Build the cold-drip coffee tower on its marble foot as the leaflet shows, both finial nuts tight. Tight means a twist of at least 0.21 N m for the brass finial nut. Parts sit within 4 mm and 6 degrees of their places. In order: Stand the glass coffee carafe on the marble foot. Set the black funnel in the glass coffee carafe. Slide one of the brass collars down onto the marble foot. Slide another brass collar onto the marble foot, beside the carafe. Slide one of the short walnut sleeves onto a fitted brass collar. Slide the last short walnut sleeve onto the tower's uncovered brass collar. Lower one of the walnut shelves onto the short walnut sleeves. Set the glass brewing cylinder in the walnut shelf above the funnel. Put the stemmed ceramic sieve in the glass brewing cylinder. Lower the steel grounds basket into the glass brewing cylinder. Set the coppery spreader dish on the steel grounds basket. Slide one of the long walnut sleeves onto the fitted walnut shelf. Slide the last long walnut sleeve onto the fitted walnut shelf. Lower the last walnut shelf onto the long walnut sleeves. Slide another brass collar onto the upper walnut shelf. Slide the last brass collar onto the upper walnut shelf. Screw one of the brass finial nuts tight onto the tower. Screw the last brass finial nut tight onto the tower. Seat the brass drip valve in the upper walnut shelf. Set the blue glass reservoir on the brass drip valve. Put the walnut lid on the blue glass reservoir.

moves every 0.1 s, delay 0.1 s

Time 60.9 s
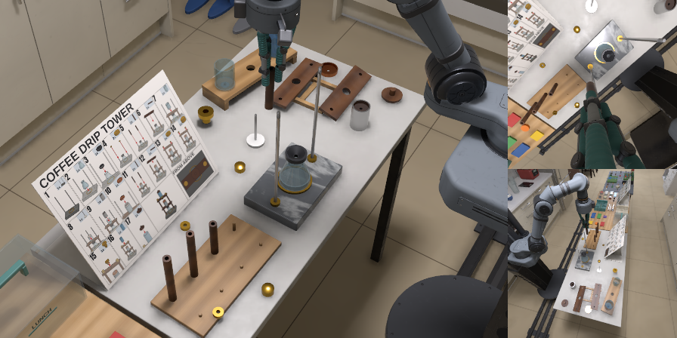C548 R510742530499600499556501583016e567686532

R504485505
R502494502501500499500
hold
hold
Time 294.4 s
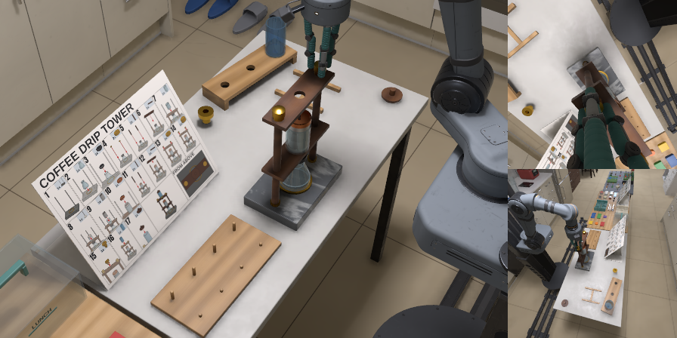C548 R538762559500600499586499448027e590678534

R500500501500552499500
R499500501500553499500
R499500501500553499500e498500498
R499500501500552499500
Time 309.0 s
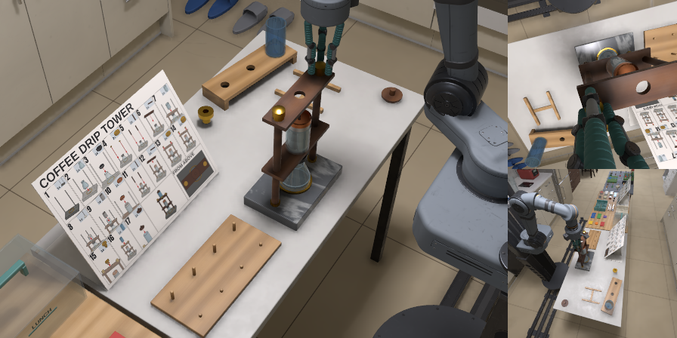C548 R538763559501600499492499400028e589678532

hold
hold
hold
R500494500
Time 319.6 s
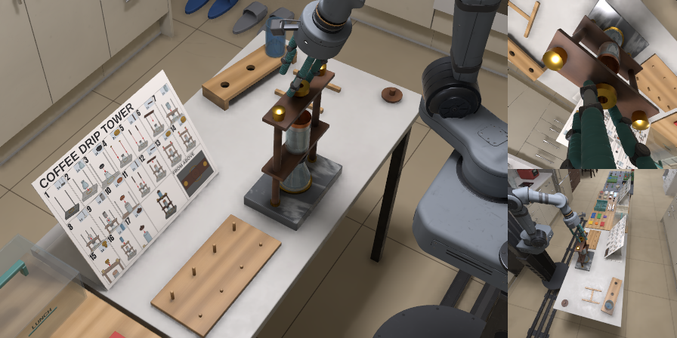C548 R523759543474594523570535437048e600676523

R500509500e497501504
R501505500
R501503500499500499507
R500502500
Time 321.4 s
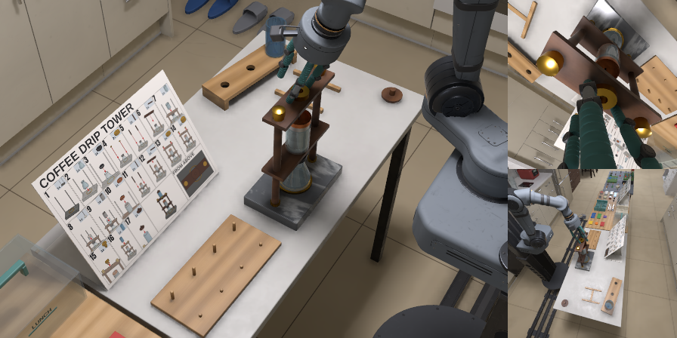C548 R523763543474594522570534437060e599676524

R504481496
R506475494
R506477494499500498500
R505482496497500495500
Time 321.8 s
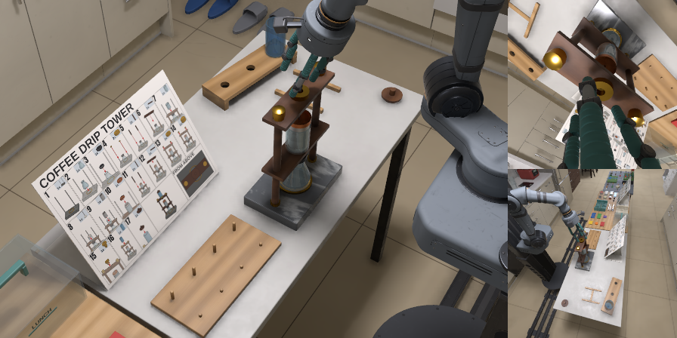C548 R525755542474594522570535437060e603676524

R503491498493500492500
R501498499490500489527
R501501499490500487500
R501501499490500487500
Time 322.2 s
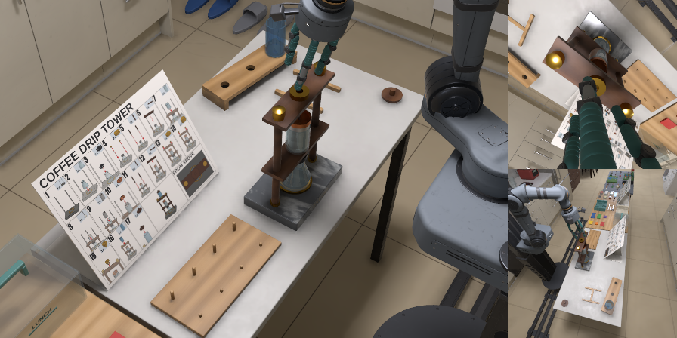C548 R527750540484598513573521435061e597676525

R501501498492500490500
R501500499494500493500
hold
R500500500499500499500
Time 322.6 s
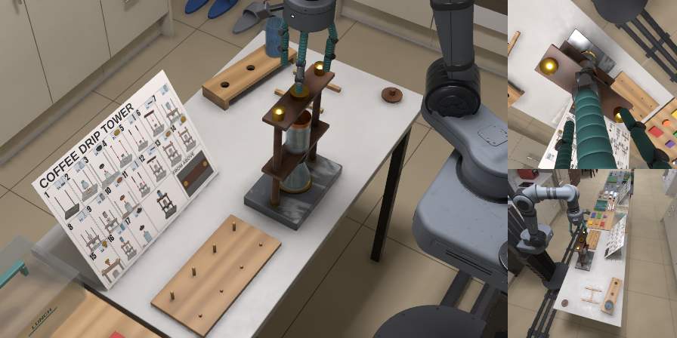C548 R527750540500600501575501433087e586678527

hold
hold
B500499500
B500491500
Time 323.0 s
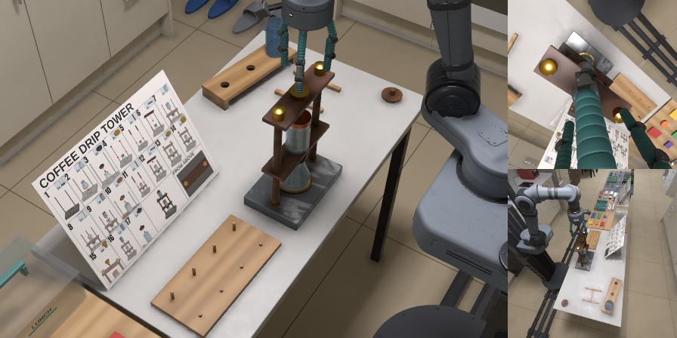C548 R527750540501600500575499433087e585678527

B500477500
B500461500
B500450500
B500445500
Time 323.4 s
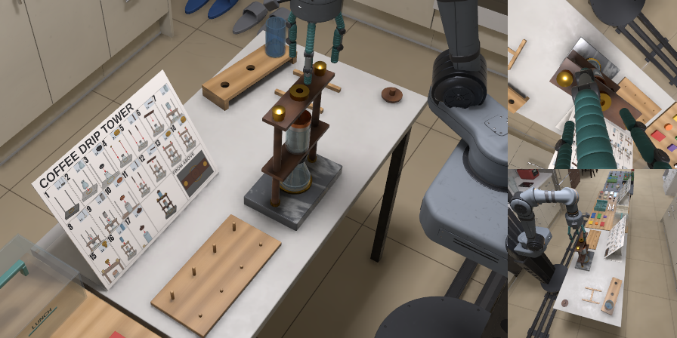C548 R534750549501600500575500433087e590678535

B500446500
B500452500
B500463500
B500479499
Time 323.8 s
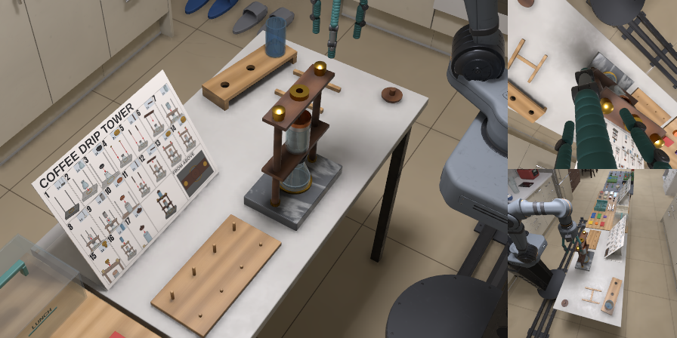C548 R546750569501600500575499433087e602678554

hold
hold
hold
hold
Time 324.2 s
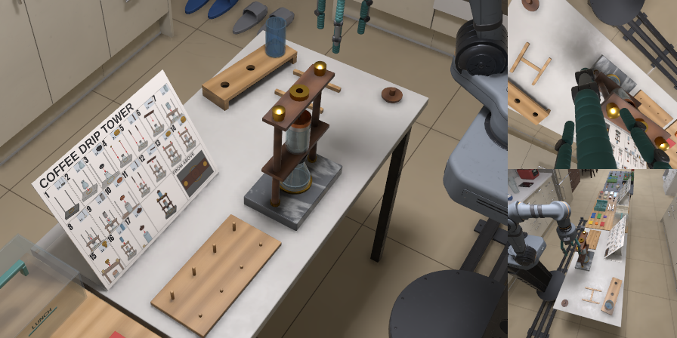C548 R548750571501600500575499433087e606678559

hold
hold
hold
hold
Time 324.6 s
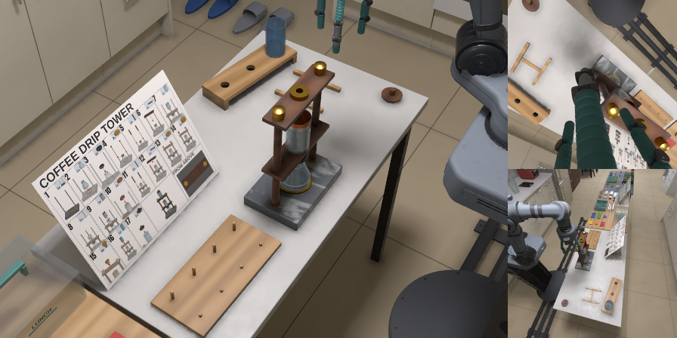C548 R548750571501600500574499433087e605678559

hold
R498503505
R496506512501500501500
R492512523502501502500
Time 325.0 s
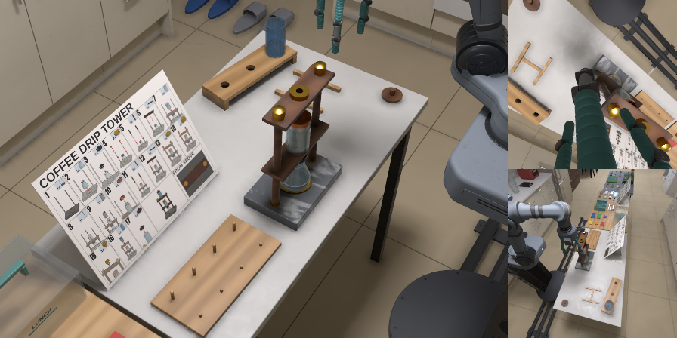C548 R547751573501600500575500433087e605678559

R490517532503501503500
R487521539503501504500
R485524543503501504500
R485524546504501504500
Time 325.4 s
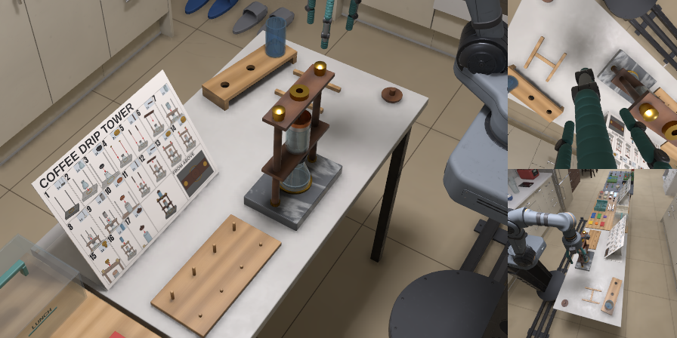C548 R543759587497600504574505432087e602680564

R484524546504501505500
R484523546504501505500
R485524546505501505500
R485524546505501505500
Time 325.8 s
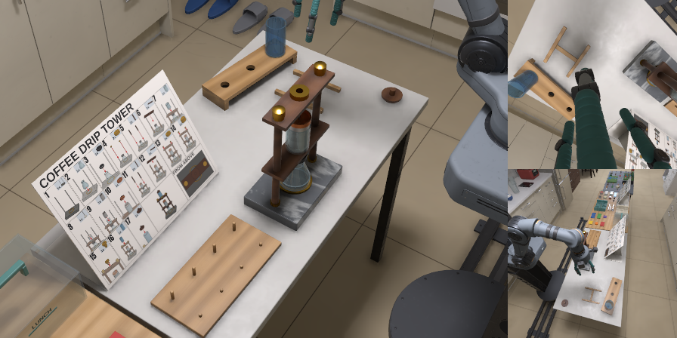C548 R536770607492599509572512432087e595685573

R484523545504501505500
R484523546504501505500
R484524546505501505500
R484524546505501505500
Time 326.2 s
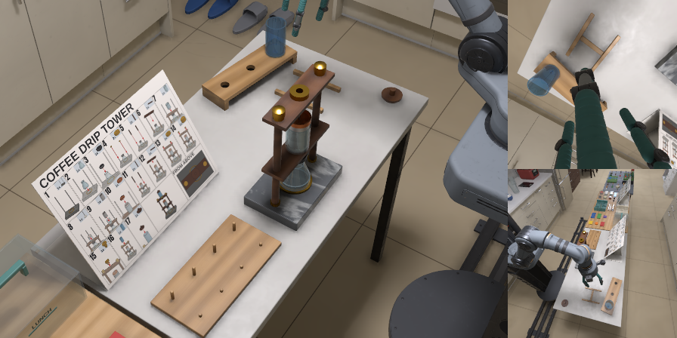C548 R529780626486598514570520432087e588692583

R484523546505501505500
R484523546505501505500
R484523545505501505500
R485522542504500504500
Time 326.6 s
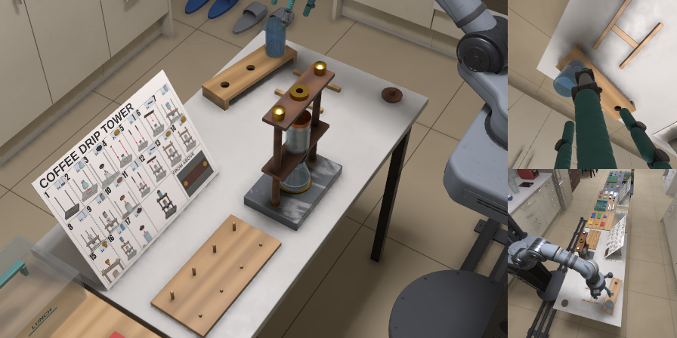C548 R523791646481596520568527432087e582703593

R487519537504500504500
R490513527
R494507517503501503500
R496503507
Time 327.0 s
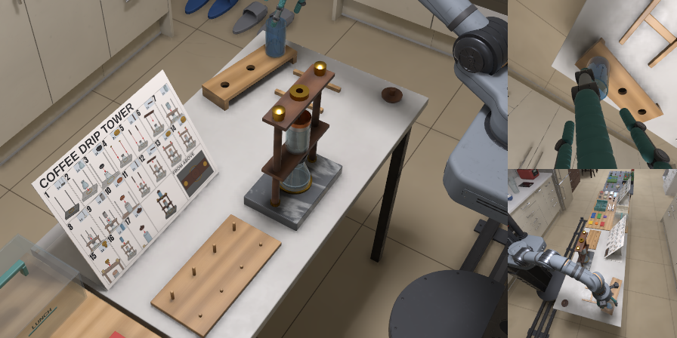C548 R518798660477595523566532433087e577717601

R499500502501500501500
hold
hold
hold
hold
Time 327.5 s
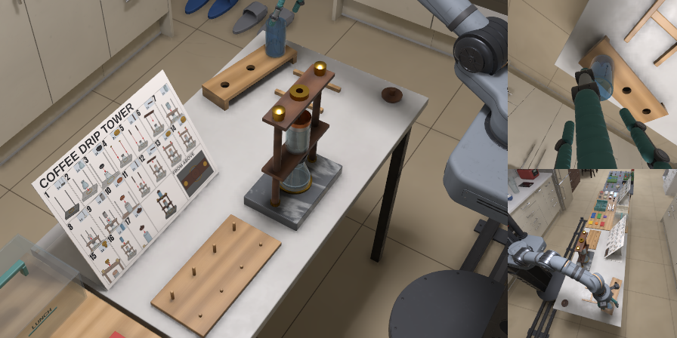C548 R518799661476594524566534433087e577718602

R499500500
R498500500
hold
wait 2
R499507501
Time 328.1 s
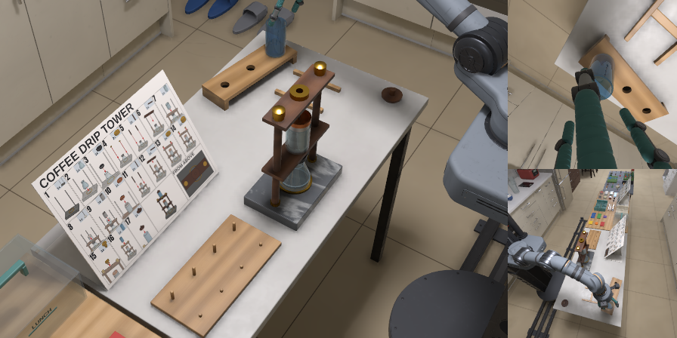C548 R517799661476594524566534433087e577718602

R497514503
R495519505
R494521507
R495522507
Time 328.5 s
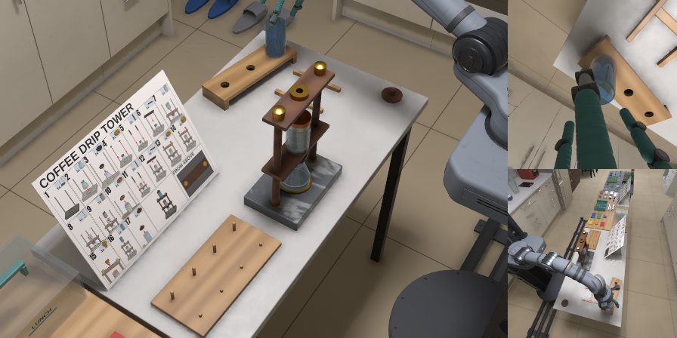C548 R516804662476594524566534433087e575722603

R494521506
R495518505
R496514504
R498507503
